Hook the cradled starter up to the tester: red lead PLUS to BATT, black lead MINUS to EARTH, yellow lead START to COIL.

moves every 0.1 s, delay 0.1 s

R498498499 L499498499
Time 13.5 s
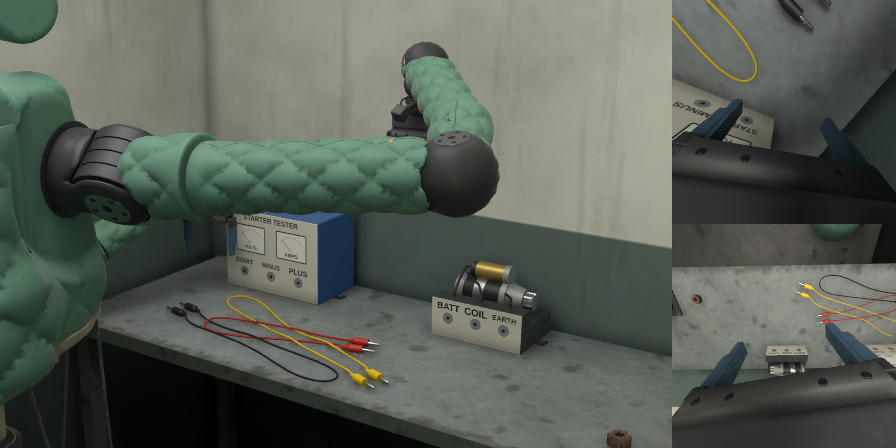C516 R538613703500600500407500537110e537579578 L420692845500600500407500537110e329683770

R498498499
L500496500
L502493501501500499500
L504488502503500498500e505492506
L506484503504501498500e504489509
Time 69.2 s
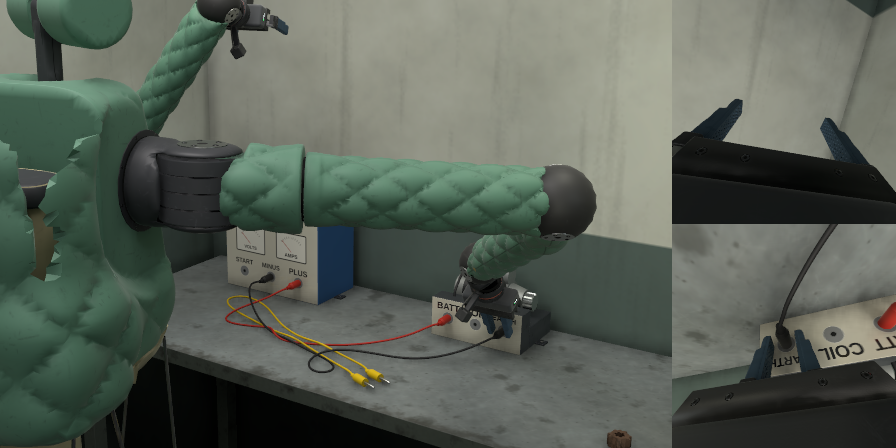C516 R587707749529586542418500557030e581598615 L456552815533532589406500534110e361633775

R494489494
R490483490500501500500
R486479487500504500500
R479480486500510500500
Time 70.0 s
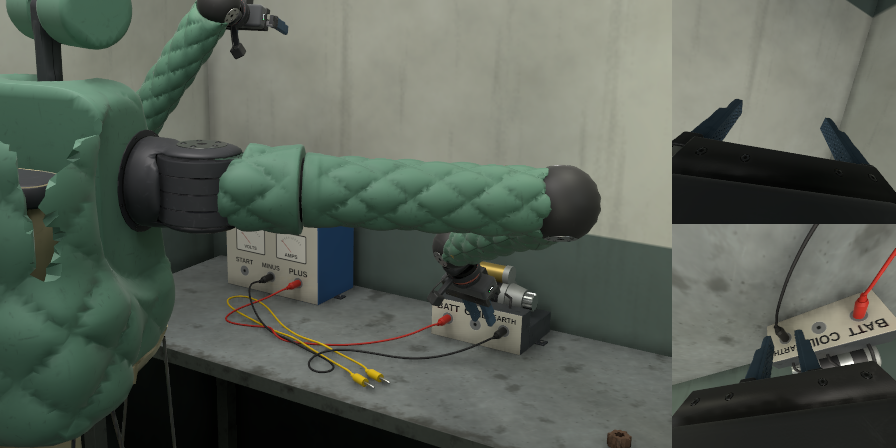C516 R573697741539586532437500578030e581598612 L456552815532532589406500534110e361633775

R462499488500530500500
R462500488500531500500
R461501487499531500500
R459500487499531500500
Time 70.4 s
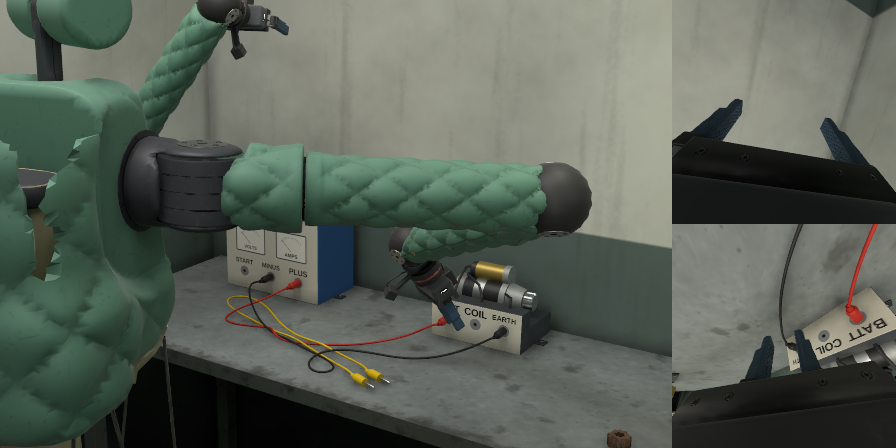C516 R558698736549586512477499597030e580600626 L456552815532532589406500534110e361633775

R460500487500531500500e493510541
R460501488500530500500e492509540
R459501488500530501500e492511535
R458501488500531501500e491512534
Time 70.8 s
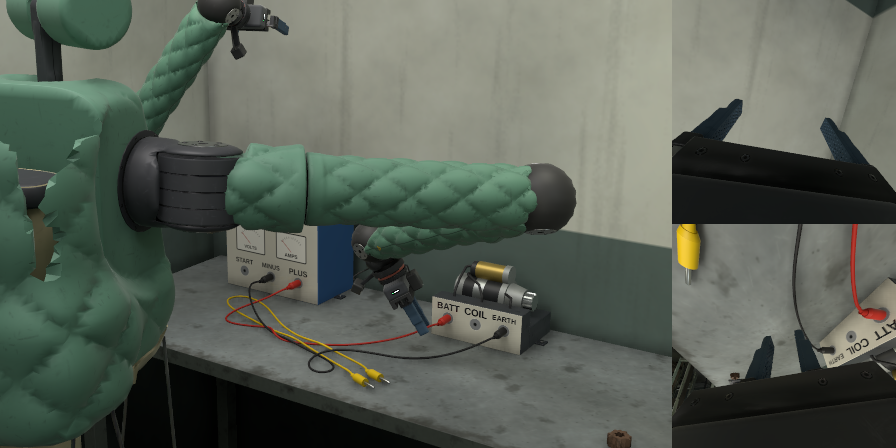C516 R540699730549586489522500597030e577604640 L456552815532532589406500534110e362633775

R458501487500531500500
R459501488500530500500
R462502488500528500500
R468505488500524500500
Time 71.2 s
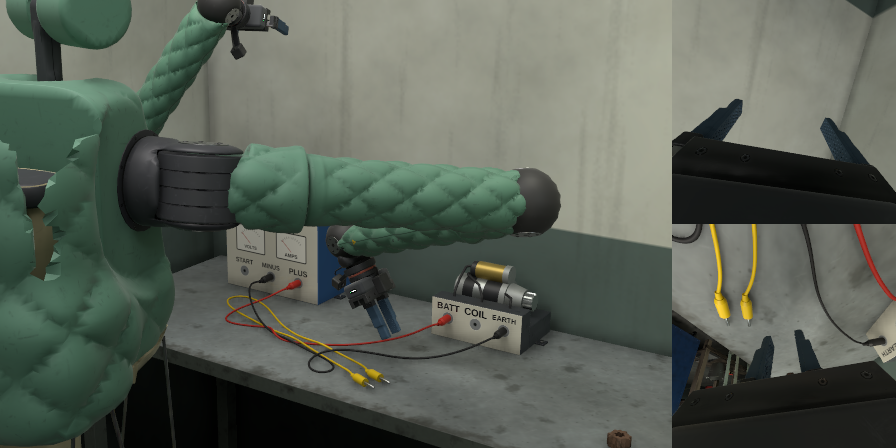C516 R523700725539587469563500577030e574609650 L456552815532532589406500534110e362633775

R477506491500517500500
R486505493500512500500
R492503495500507500500
R495501497
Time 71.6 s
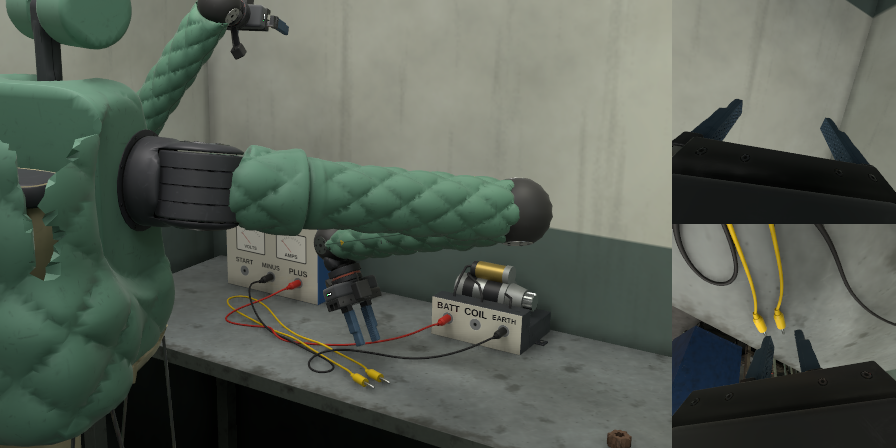C516 R515703722531587460580500560030e573613651 L456552815533532589406500534110e362633775

R498500498500501500500
R499499499
hold
hold
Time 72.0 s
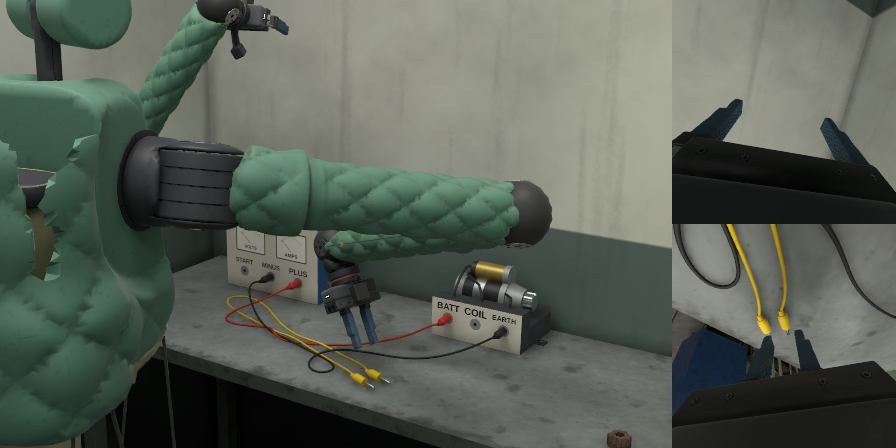C516 R514703721530586460581500559030e573613651 L456552815532532589406500534110e362633775

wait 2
R500503497
R502509495
R505516492
R507521490
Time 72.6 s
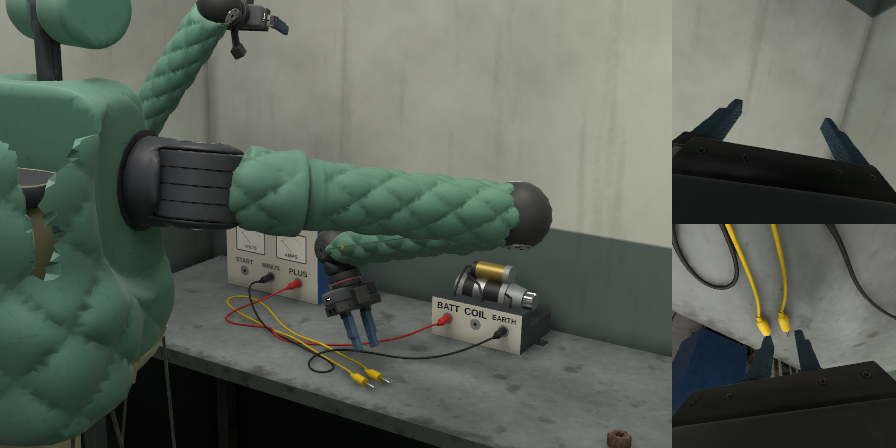C516 R515706720530586460581500559030e573615650 L456552815533532589406500534110e362633775

R507523489500499500500
R506520490
R504514492
R502508494e499502502
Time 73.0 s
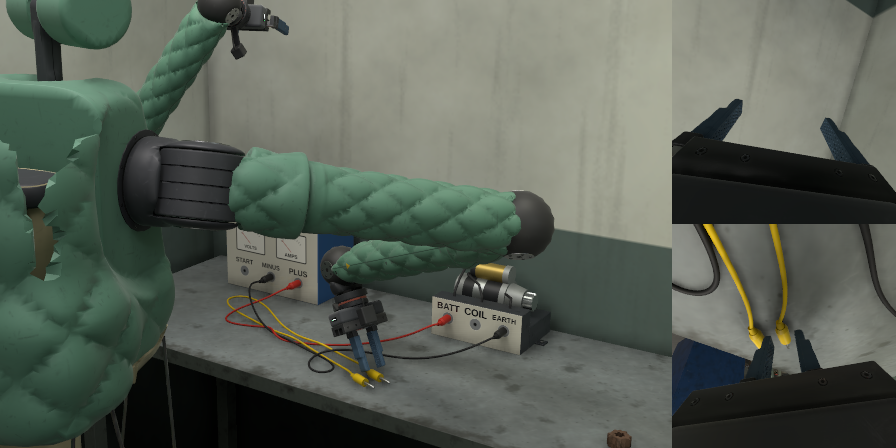C516 R518715717530586460580500560030e573617648 L456552815532532589406500534110e362633775

hold
hold
hold
R499498500500500500470
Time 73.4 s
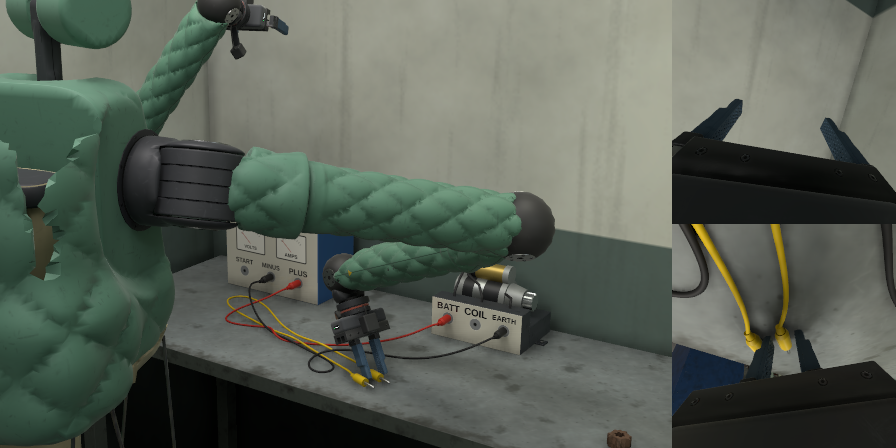C516 R519718715530587460580500560030e573617647 L456552815532532589406500534110e362633775

hold
hold
hold
hold
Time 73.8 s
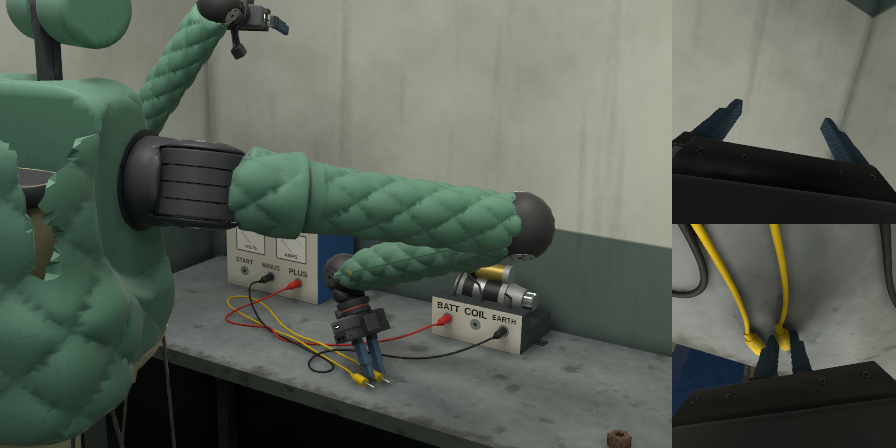C516 R519718715530587460580500560016e573617647 L456552815533532589406500534110e362633775

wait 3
R498492500
R497485502
R494478505500499500500
R490474510500497500500
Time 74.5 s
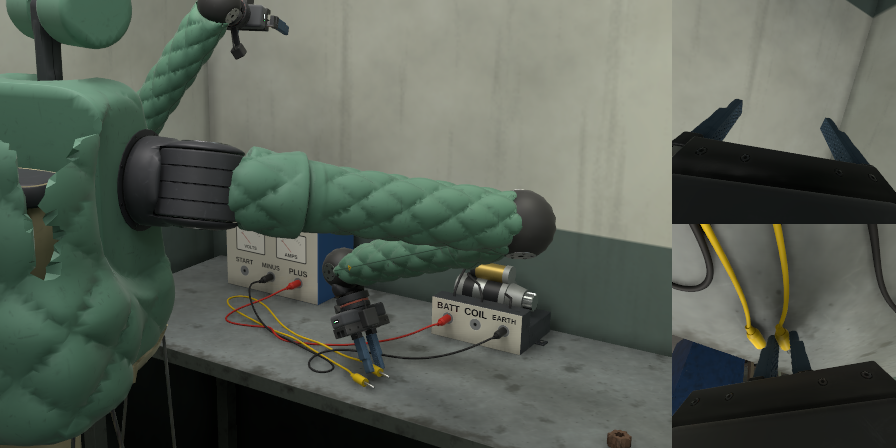C516 R518713717530587460580500560016e574615647 L456552815532532589406500534110e362633775

R484474519500493500500
R478477528500488500500
R472481536500484500500
R469486542500482500500e480497551
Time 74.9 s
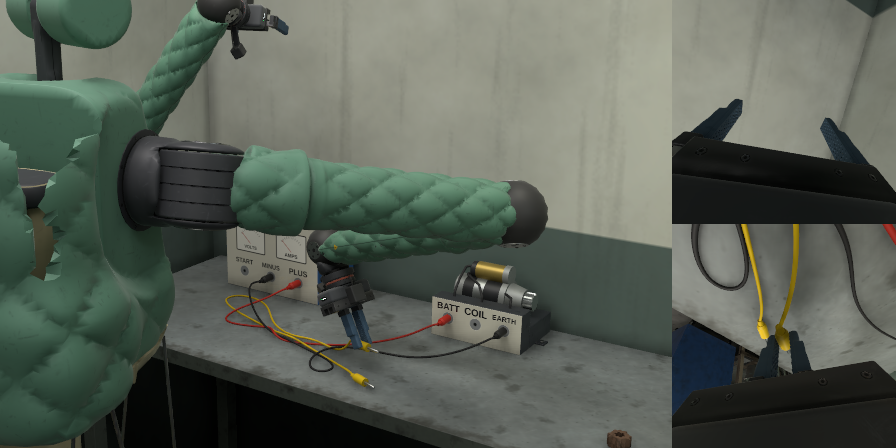C516 R509703728536587466569500573016e570614659 L456552815532532589406500534110e361633775

R466489544500480499500
R463490547500478500500
R464492547501478500500
R463492547501478500500
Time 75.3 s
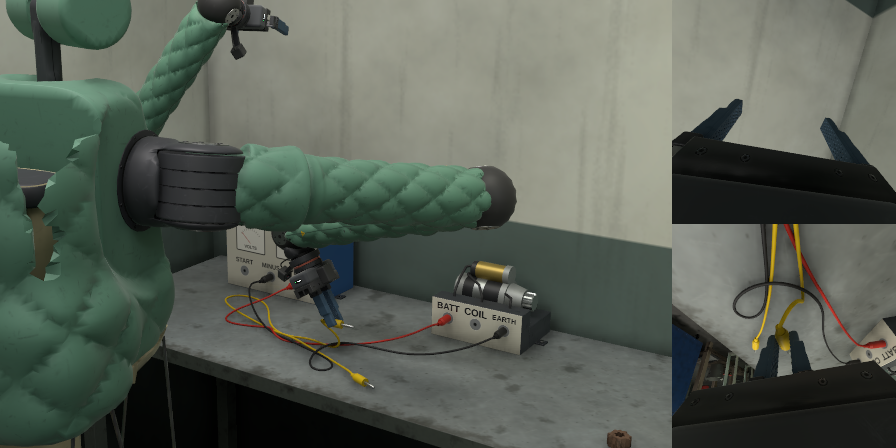C516 R495700748545587478543500590016e559612681 L456552815532532589406500534110e362633775

R462492548501478500500
R462492548500478500500
R464492547500479500500e467494541
R462491548501478500500e465493540
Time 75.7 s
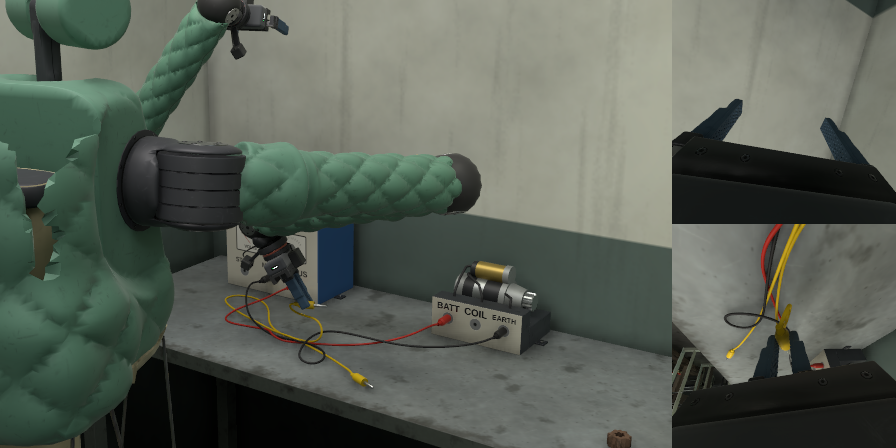C516 R479697770550586494511501599016e546609700 L456552815532532589406500534110e362633775

R462491547501478500500e466494536
R462492547501478500500e467495533
R462491547501478501500e465494532
R462491547500478501500e464496530
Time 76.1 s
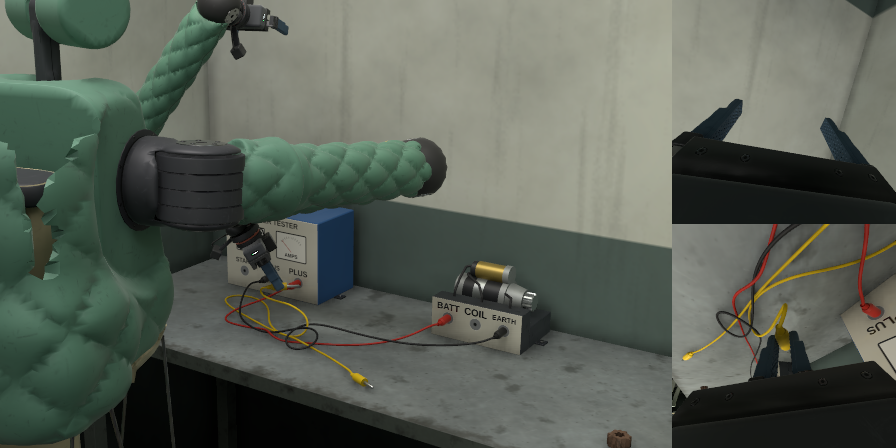C516 R463694791549587511479500598016e532605714 L456552815532532589406500534110e362633775

R460491548500478500500
R460493548501478500500
R461498547501478500500
R462504545501478500500
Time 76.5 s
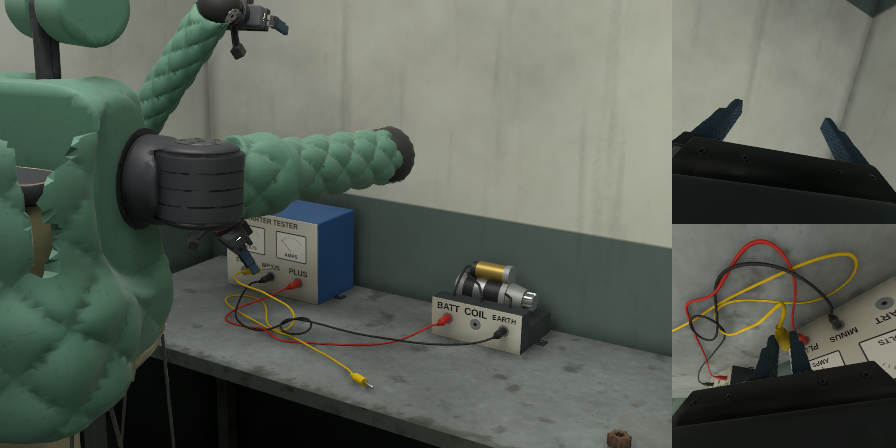C516 R446692812543587525448501586016e517603725 L456552815532532589406500534110e362632775

R463512543501478501500
R466518539501479501500
R474522536501482500500
R481523533500485500500
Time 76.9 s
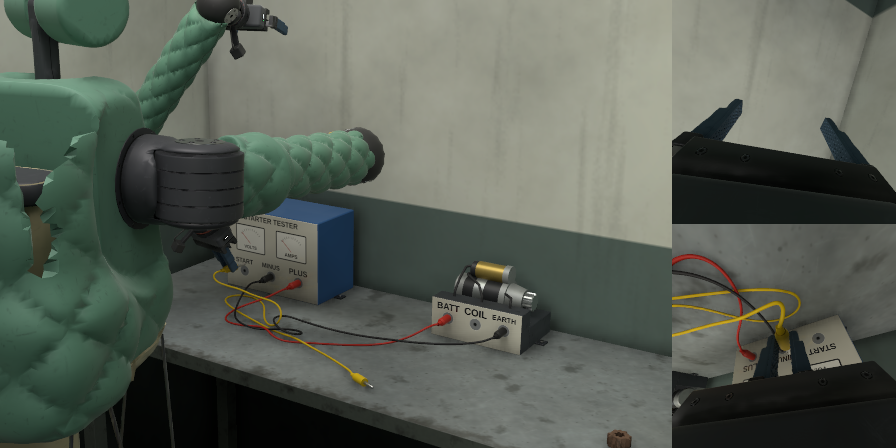C516 R431699830533586538425501566016e503607732 L456552815532532589406500534110e362632775

R491520526500489501500
R497515520501493501500
R502509514501496501500
R503505508
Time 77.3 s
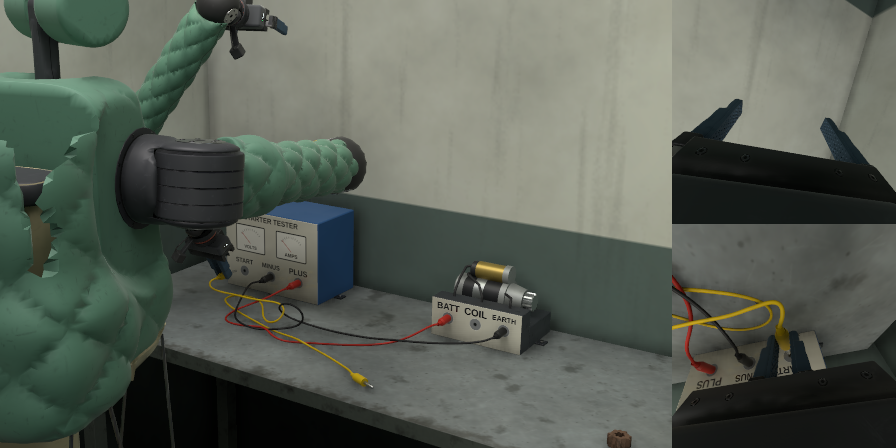C516 R429707840528587541417500556016e497611734 L456552815533532589406500534110e362632775

R504502505
R503500503
R503499502
R501499501
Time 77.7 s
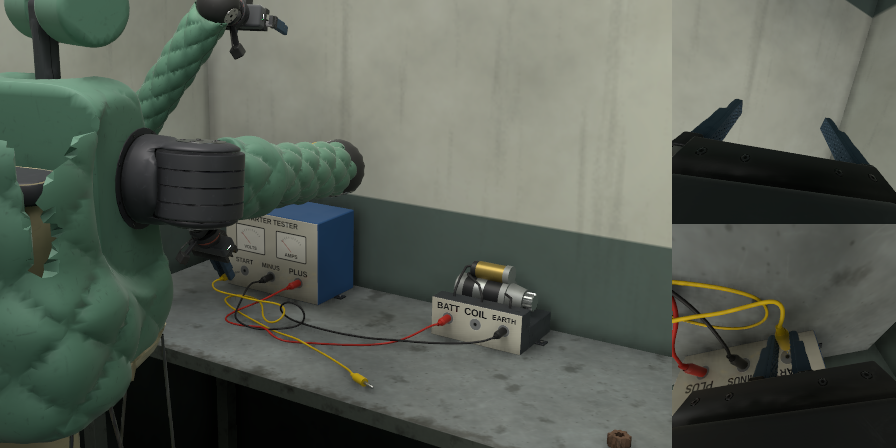C516 R430708842528587541417500556016e497612734 L456552815533532589406500534110e362632775

hold
R500498499
hold
hold
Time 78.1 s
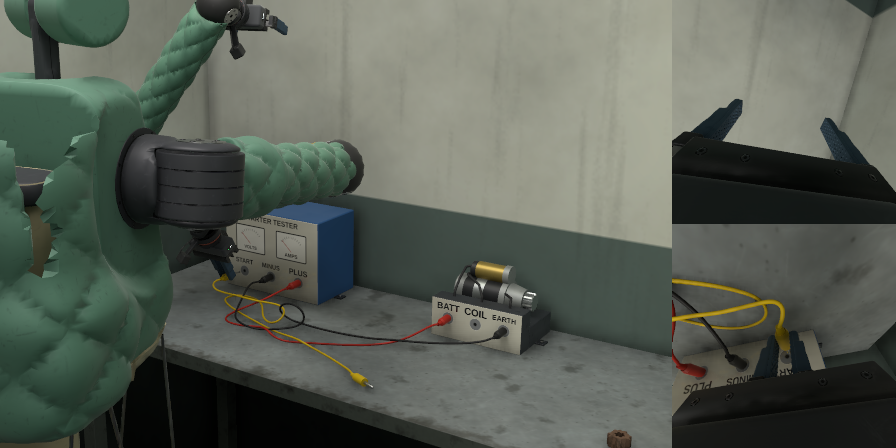C516 R431708843528587541417500556016e497612734 L456552815533532589406500534110e362632775

hold
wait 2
R501498498
hold
hold
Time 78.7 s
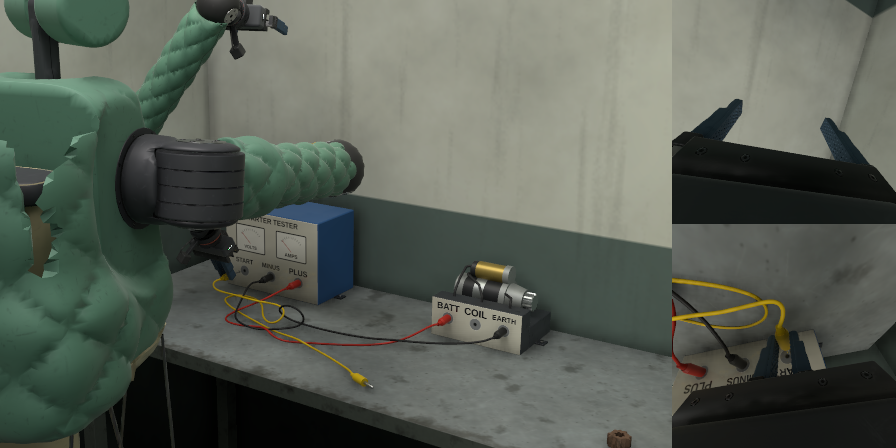C516 R431708842528587541417500556016e497612734 L456552815533532589406500534110e362632775

hold
hold
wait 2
R502499500
R504499501
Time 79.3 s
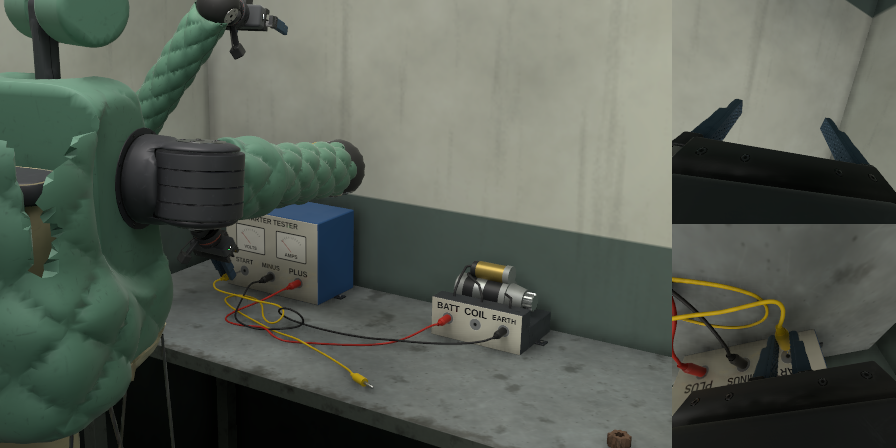C516 R431708842528587541417500556016e497612734 L456552815533532589406500534110e362632775

R505498502
R505498503
R505498505
R505498506
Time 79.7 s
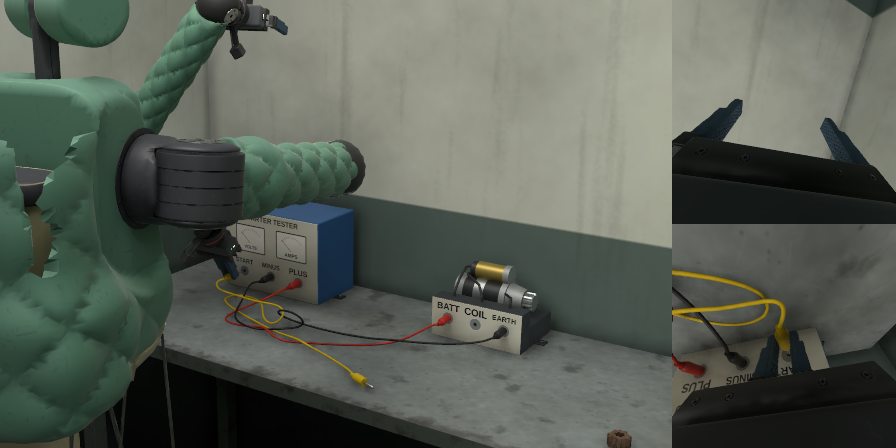C516 R433708844528587541417500556016e497612734 L456552815533532589406500534110e362632775

R505498507
R506498508
R507498509
R508498510
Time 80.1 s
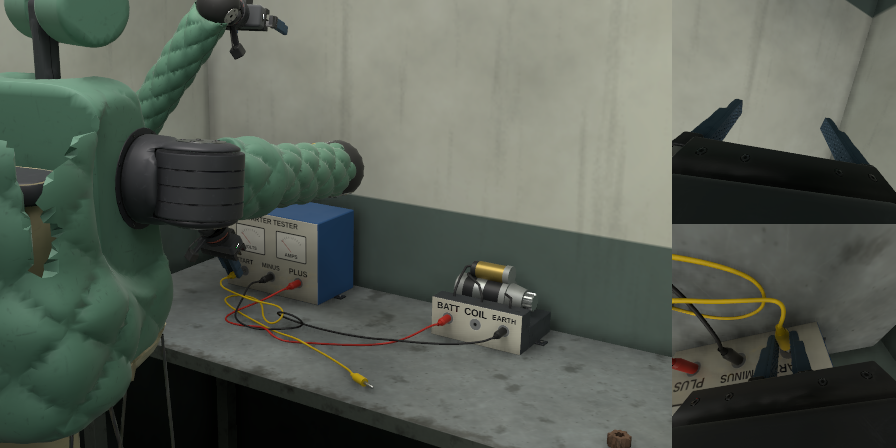C516 R435708848528587541417500556017e496613734 L456552815533532589406500534110e362632775

R507498510501500499500
R508498511
R507498510
R506498508
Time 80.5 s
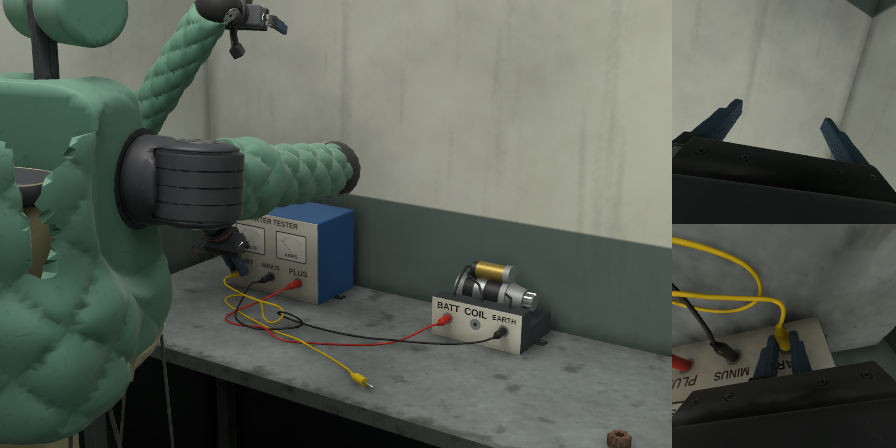C516 R437708850528587540417501556017e495613735 L456552815533531589406500534110e362632775

hold
hold
R501498501
R498498497
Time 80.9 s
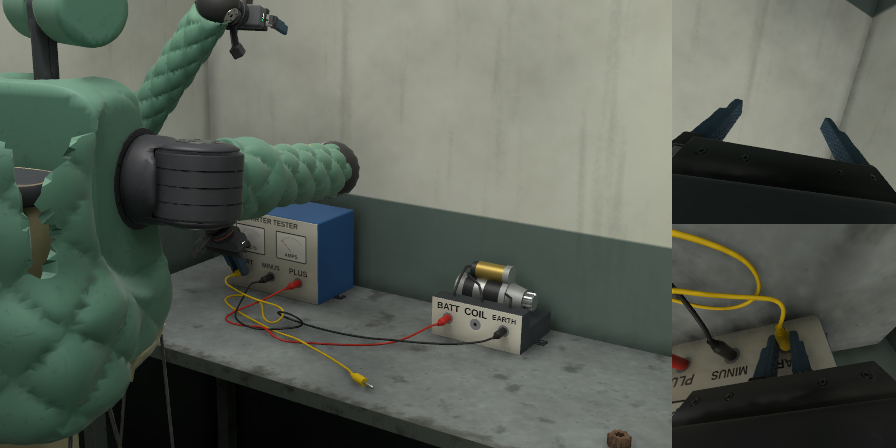C516 R438708851528587540417500556016e495613735 L456552815533532589406500534110e362632775

R498498496
hold
hold
R498498496500500500513
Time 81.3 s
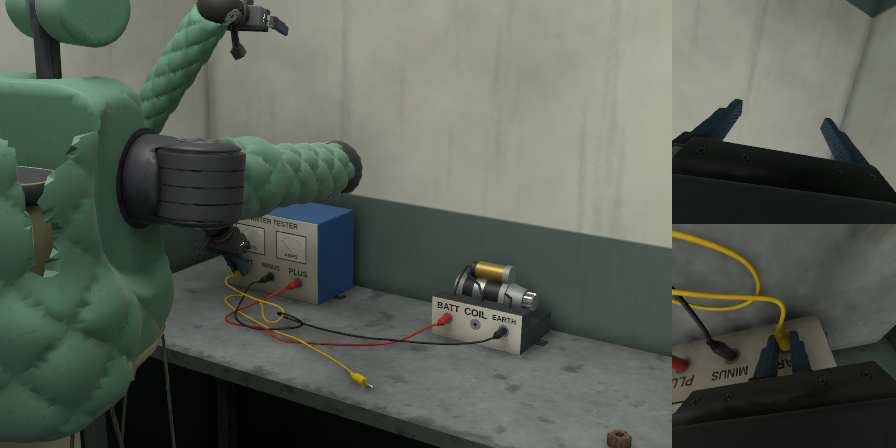C516 R438708851528586542417500556016e496613735 L456552816533532589406500534110e362632775

hold
hold
hold
R500497499
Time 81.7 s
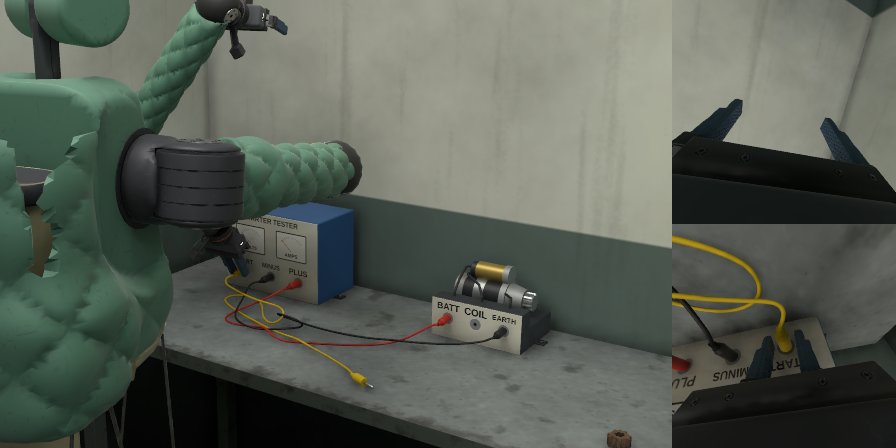C516 R437708850528586542417500556029e496612735 L456552815533532589406500534110e362632775

R498493497
R497487493
R498481485500502500500
R500478477500505500500
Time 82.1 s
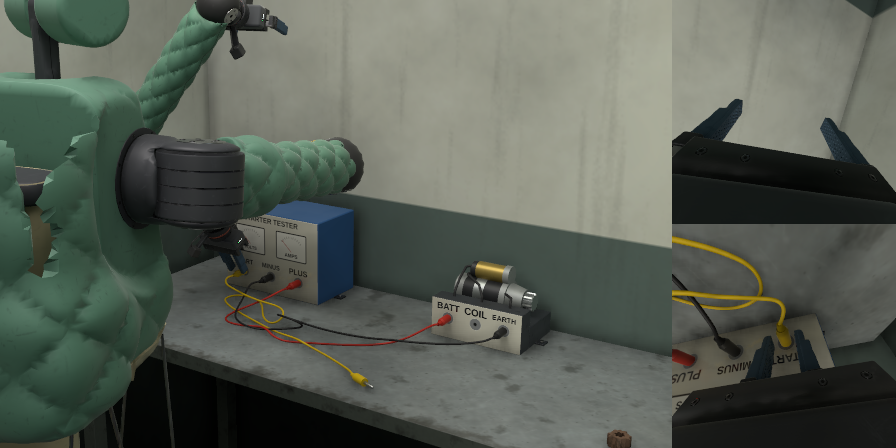C516 R436703847529586541418500557029e498609734 L456552816533532589406500534110e362632775

R508480467500510500500
R516486459500515500500
R524492451500519500500
R529496447499522500500
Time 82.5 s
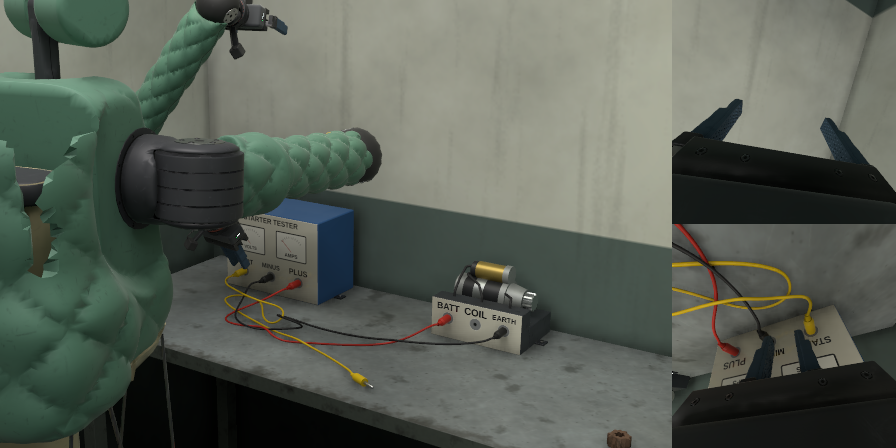C516 R442697830537586535431500573029e509605729 L456552815533532589406500534110e362632775

R532500445499524500500
R533501443499525500500
R533501443499525500500
R533501443500525500500
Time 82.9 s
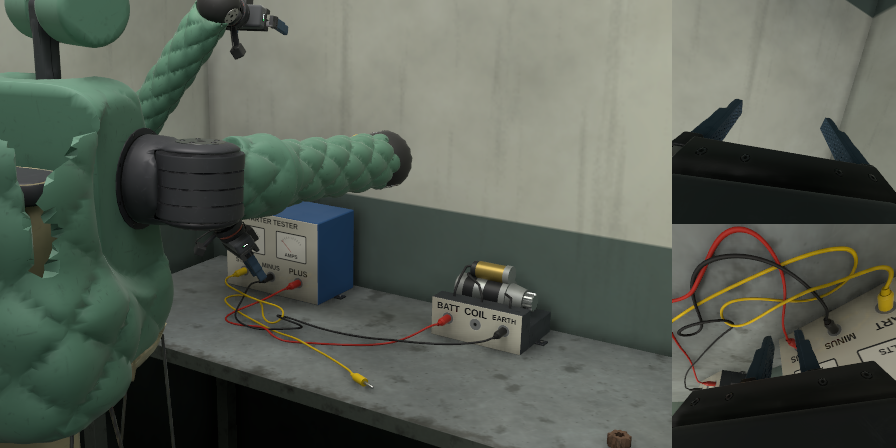C516 R456697807546587520461500592029e523606721 L456552815533532589406500534110e362632775

R533502442500526500500
R532502442499525500500
R531501442499525500500
R531501442499525500500
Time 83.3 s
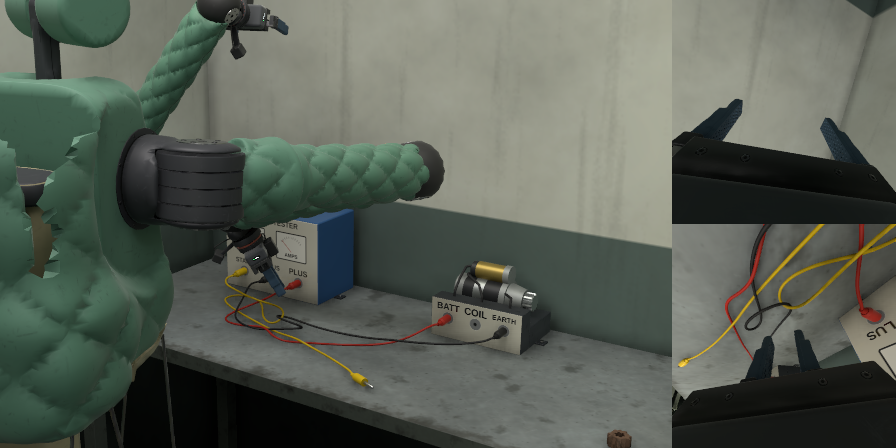C516 R471698782550587502498499600029e538609708 L456552815533532589406500534110e362632775

R530501443499525500500
R530501442499526499500
R529501443499525499500e528503466
R530502441499525500500e528493465
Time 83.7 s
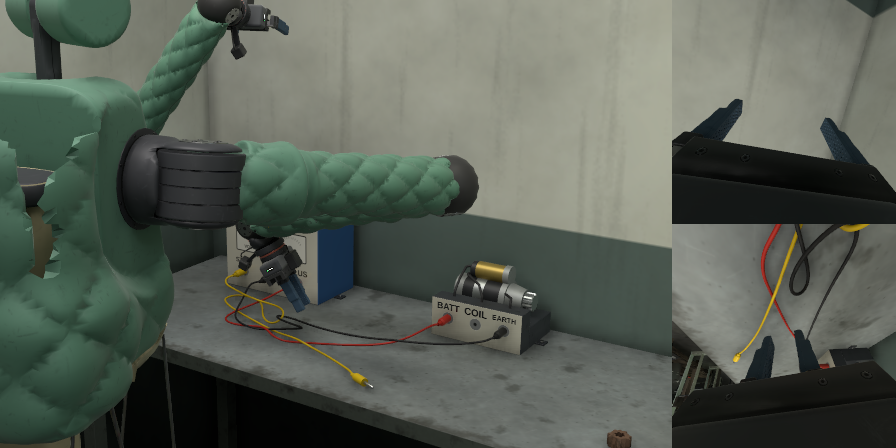C516 R484699758547587484534499594029e552611692 L456552815533532589406500534110e362633775

R530501442499526500500e528492462
R529500443499526500500
R528502444500525500500
R527503446500523500500
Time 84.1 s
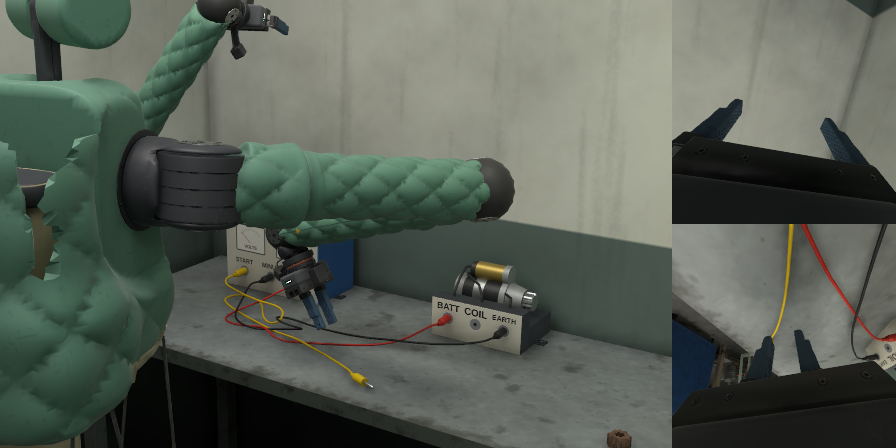C516 R497700733537587468566500575029e565610671 L456552815533532589406500534110e362633775

R521504456499518500500
R516505466499514500500
R511505477499509500500
R506504486499505500500
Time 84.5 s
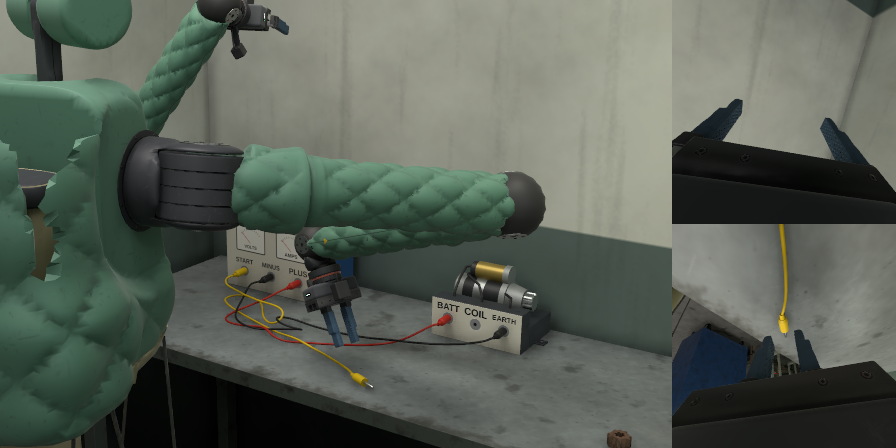C516 R505703718529587460581500559029e572611655 L456552815532532589406500534110e362633775

R502502493500503499500
R500500497
R500499499500500500500
R499498499
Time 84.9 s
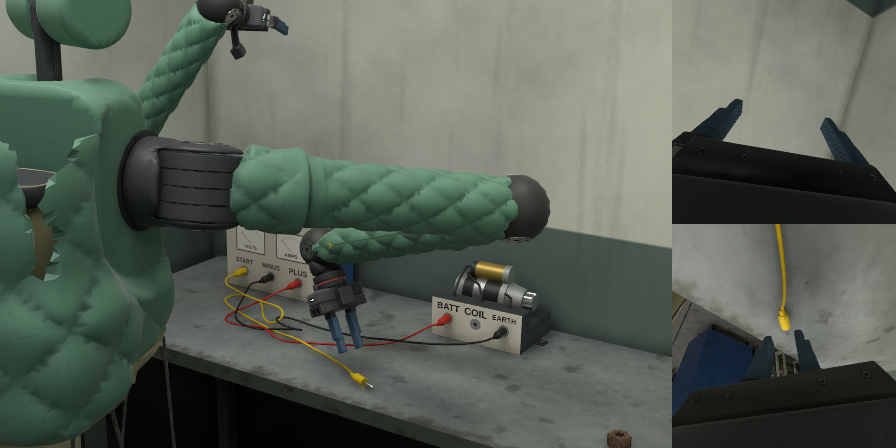C516 R506704716528587459582500557029e572611653 L456552815533532589406500534110e362633775

hold
hold
hold
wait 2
R498499501
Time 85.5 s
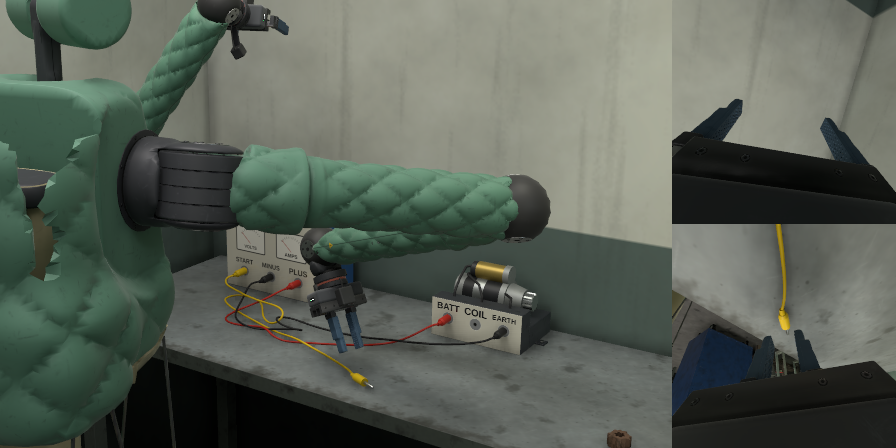C516 R506704716528587459582500557029e572611653 L456552815533532589406500534110e362633775

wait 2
R499498499
hold
R500501498
R501505496500501500500
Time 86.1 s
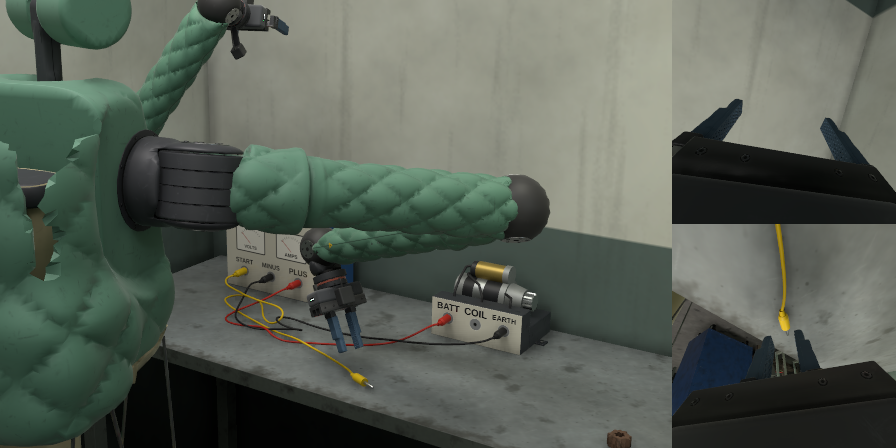C516 R506704716528587459582500557029e572611654 L456552815532532589406500534110e362633775

R503512494500502500500
R505519491500502500500
R506522489500502500500e500507497
R506521489
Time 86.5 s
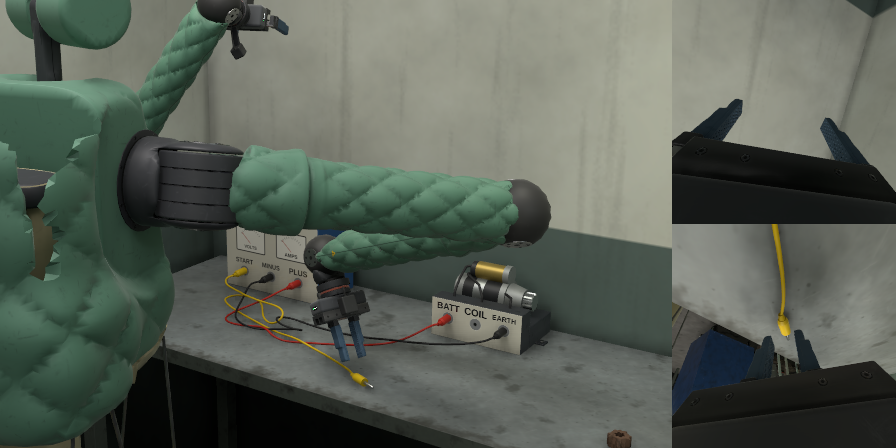C516 R508711713527587458584500555029e573614651 L456552815533532589406500534110e362633775

R505516492
R503510494
R501504496
hold
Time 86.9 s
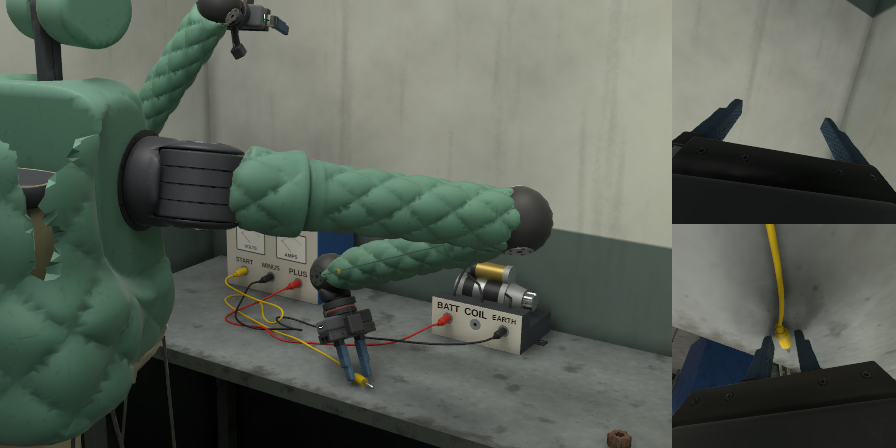C516 R511717710527587458584500554029e573616649 L456552815532532589406500534110e362633775

hold
R498499500500500500470
hold
R499498499
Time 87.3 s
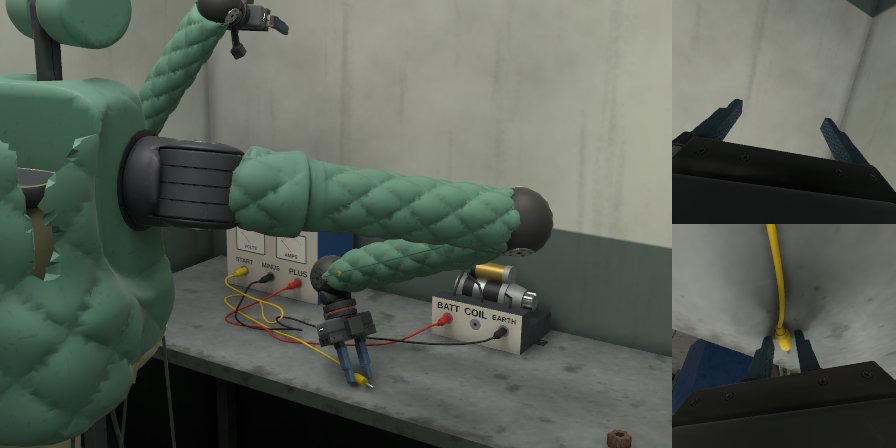C516 R511718710527587458584500554029e573616649 L456552815532532589406500534110e362633775

hold
hold
hold
hold
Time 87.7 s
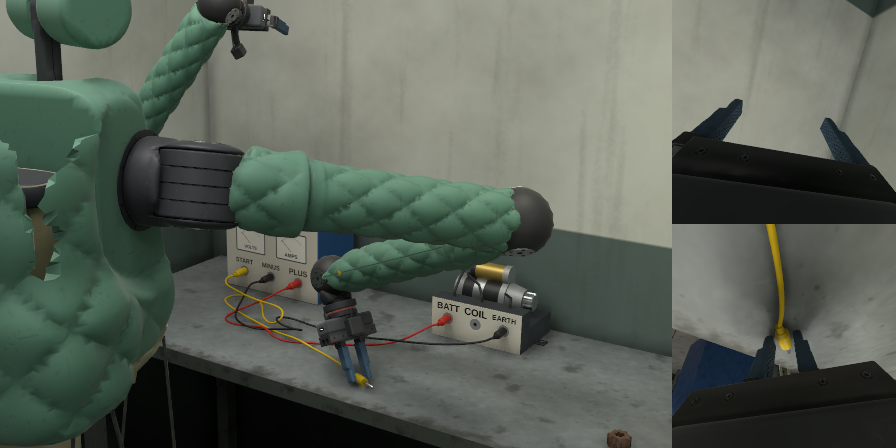C516 R511717710527587458584500554017e573616649 L456552815532532589406500534110e362633775

hold
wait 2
R498492501
R498485502
R499479503500498500500
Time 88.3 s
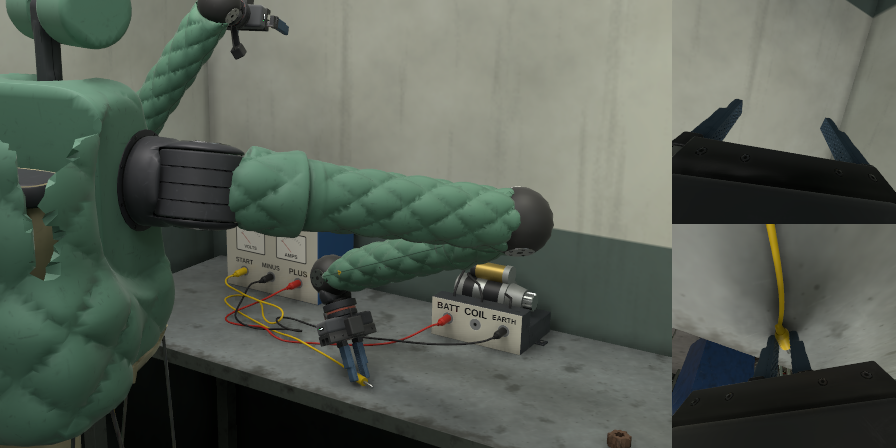C516 R511716711527587458584500554016e573615649 L456552815532532589406500534110e362633775

R501475505500495499500
R506476508500490499500
R513480511500484500500
R520487513500479500500e501488502
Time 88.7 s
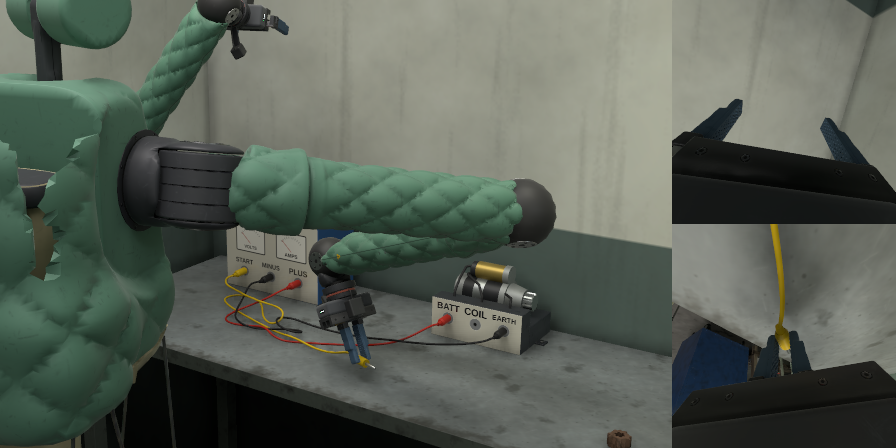C516 R513706714532587461577500563016e574610648 L456552815533532589406500534110e362633775

R525492515500474500500e501488501
R528496516500471499500e502491497
R528497516500470499500e503492493
R528497516501470500500e503491490
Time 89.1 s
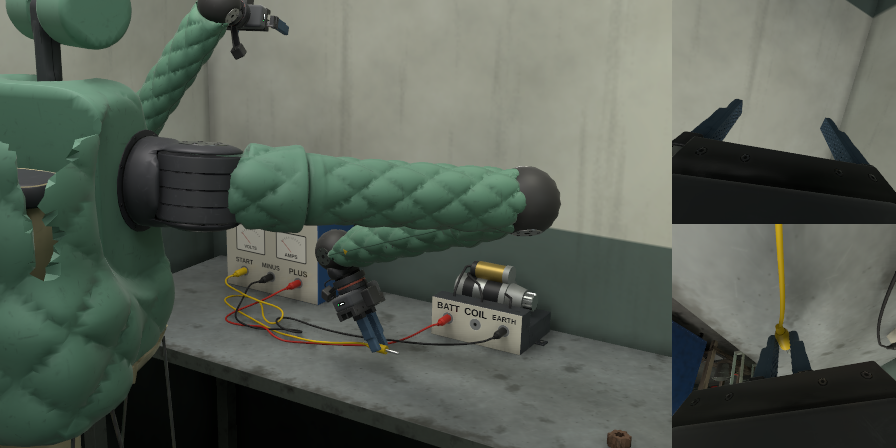C516 R524704721544587476547500588016e576605645 L456552815532532589406500534110e362633775

R528498516500470500500e504492487
R528498516500469500500e504491485
R527498517500469500500
R527498517501469500500
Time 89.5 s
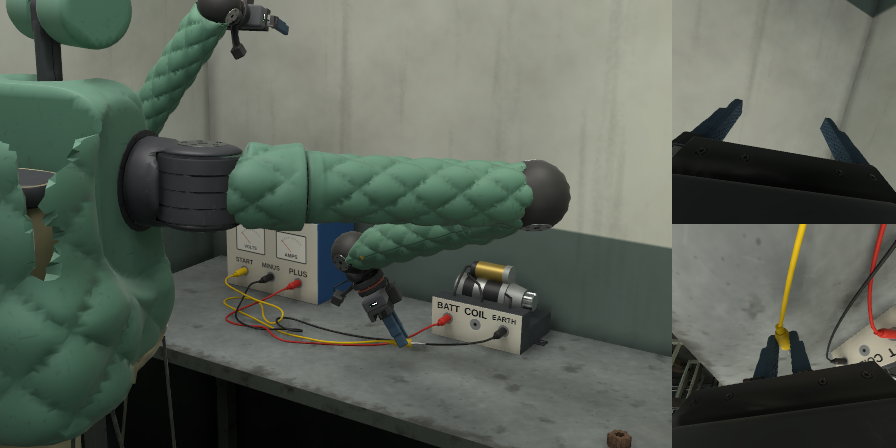C516 R537704728550587498503501600016e578600637 L456552815533532589406500534110e362633775

R526499517501469500500
R526498516500469500500
R525498516500470500500
R524498516501469500500
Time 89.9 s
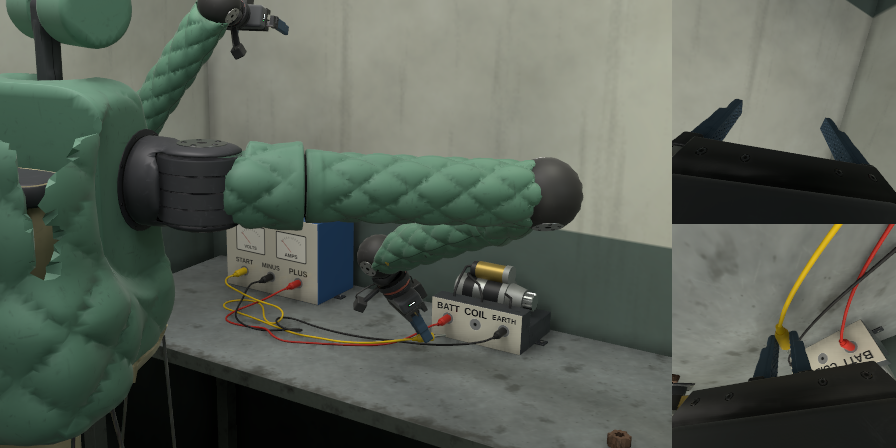C516 R549704736545587521458501591016e580598625 L456552815533532589406500534110e361633775

R523498515501471500500e502494483
R522500515500474500500e501494492
R520503517500479500500
R517505516500486500500
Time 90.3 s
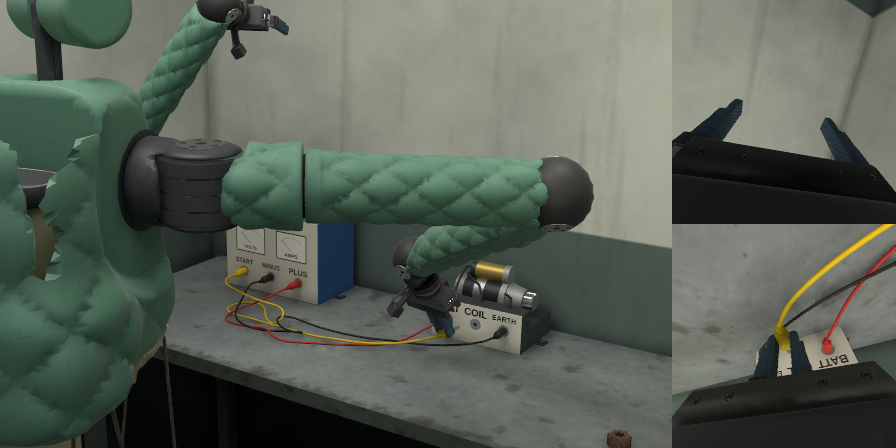C516 R559705743533587537425500566016e581596618 L456552815532532589406500534110e361633775

R513505514500491500500
R509504511500495499500
R505502508501498500500
R503500505501499500500
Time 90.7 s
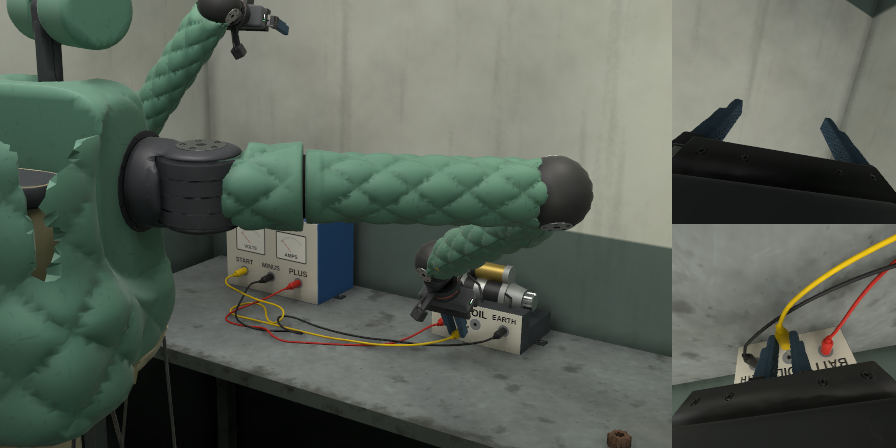C516 R565708749528587541417500556016e580596620 L456552815532532589406500534110e361633775

R502499503
R500498502
R499498502
hold
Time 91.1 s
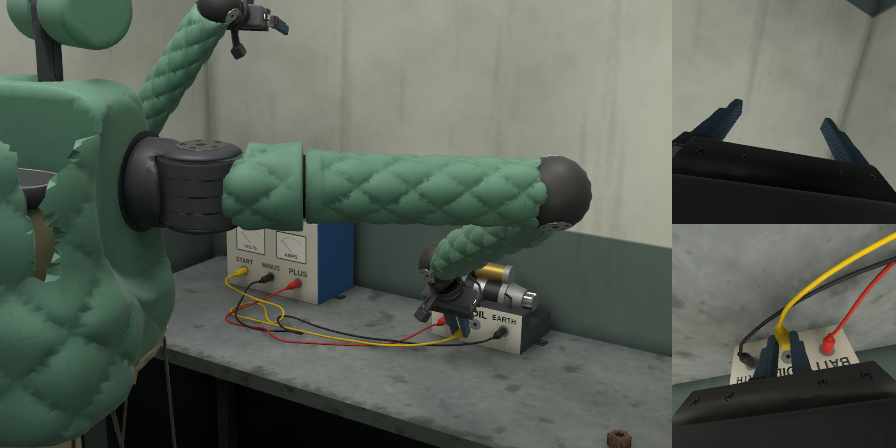C516 R566708751528586542417500556016e580596622 L456552815533532589406500534110e361633775

hold
hold
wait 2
R502497500
R505497501
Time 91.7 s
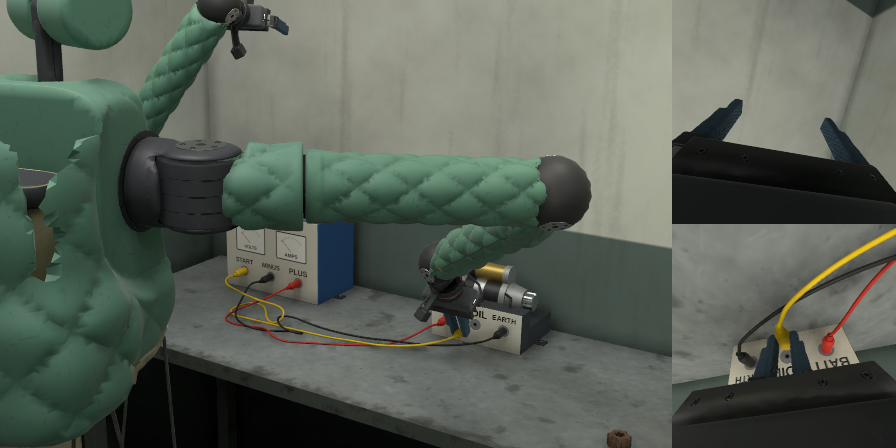C516 R566708751528586542417500556016e580596622 L456552815532532589406500534110e361633775

R505497502
R503498503
R503498505
R503498506
